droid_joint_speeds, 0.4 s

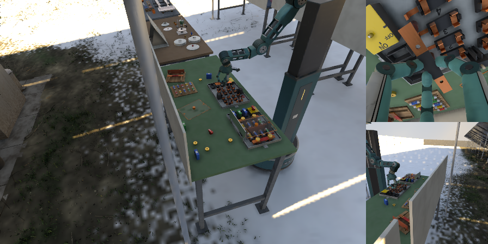R joints -77 29 64 -25 -115 -40, 225 425 929, 4 17 -98, -40 91 14, 19, tips 0 -15 149, 21 12 153, -12 7 148. Torso joints 834. Base. Camera -968 1251 1890, 68 -26 -69, -43 -90 -9

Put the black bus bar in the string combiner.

[0.04, 0.30, -0.76, 0.07, 0.03, 0.13, 0.97, 0.000, -0.008, 0.005, 0.013, 0.009, 0.009, -0.014, 0.007, 0.008, 0.000, 0.000, 0.000, 0.000]
